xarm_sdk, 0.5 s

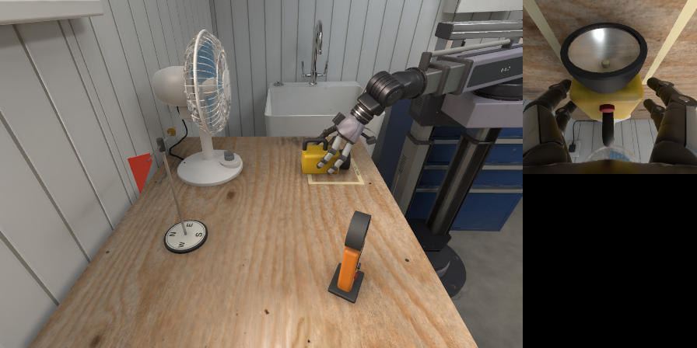R 346 -653 907, 0 -57 -82, 100 -1 0, 107, tips 18 -62 147, 18 62 147, -18 62 147, -18 -62 147. Camera 1059 -781 1314, -83 -7 -55, -6 100 -4
arm.set_servo_cartesian([345.6, -653.0, 907.1, -179.9, 34.9, 89.8])
arm.set_gripper_position(724)
arm.move_thumb(18.4, -61.8, 146.9)
arm.move_index(18.4, 61.6, 146.5)
arm.move_middle(-18.4, 61.6, 146.5)
arm.move_ring(-18.4, -61.6, 146.5)

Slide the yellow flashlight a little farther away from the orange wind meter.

arm.set_servo_cartesian([343.7, -649.4, 907.1, -179.9, 34.9, 90.3])
arm.set_gripper_position(510)
arm.move_thumb(18.4, -48.8, 147.0)
arm.move_index(18.4, 41.4, 146.5)
arm.move_middle(-18.4, 41.4, 146.5)
arm.move_ring(-18.4, -41.4, 146.5)
